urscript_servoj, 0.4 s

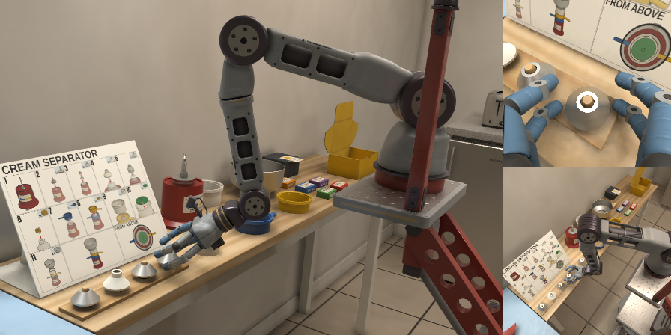R joints -32 71 124 0 -68 90, 640 296 42, 69 43 -59, 52 -85 0, 65, tips 18 -41 147, 18 40 147, -18 40 147, -18 -40 146. Torso joints 582. Base. Camera -212 1382 624, 49 -84 -25, -85 -52 8
servoj([-0.5543, 1.2360, 2.1572, 0.0010, -1.1942, 1.5746])
rq_move(123)
set_thumb([0.018, -0.041, 0.147])
set_index([0.018, 0.040, 0.147])
set_middle([-0.018, 0.040, 0.147])
set_ring([-0.018, -0.040, 0.146])
set_torso([0.582])
set_base([0.000, 0.000, 0.0000])

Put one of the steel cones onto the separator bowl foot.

rq_move(155)
set_thumb([0.018, -0.033, 0.147])
set_index([0.018, 0.032, 0.147])
set_middle([-0.018, 0.032, 0.147])
set_ring([-0.018, -0.032, 0.146])
